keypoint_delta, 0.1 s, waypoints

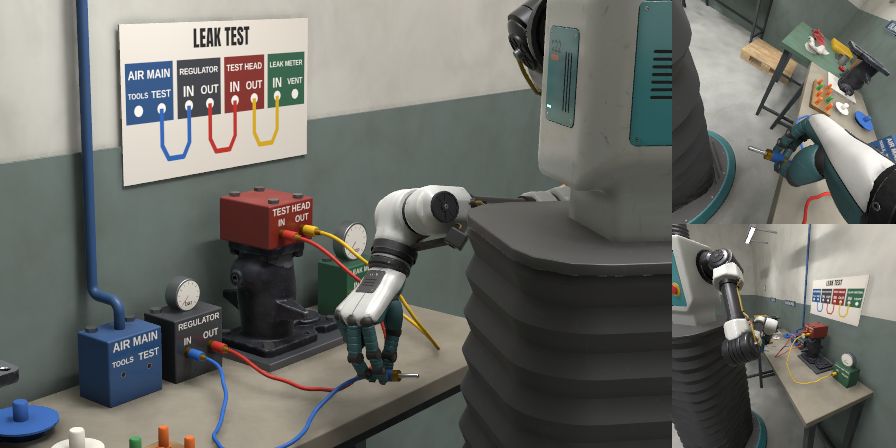R 70 531 1419, 13 99 -8, -68 3 -74, 7, tips 13 35 124, 25 56 126, 6 57 126, -10 43 56, -22 42 51. Base. Camera 1411, 0 22 97, 100 -1 0

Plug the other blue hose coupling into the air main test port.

R468485496520492467524494484t509549470i493475486m499477485r500499500l500500500 B500500500
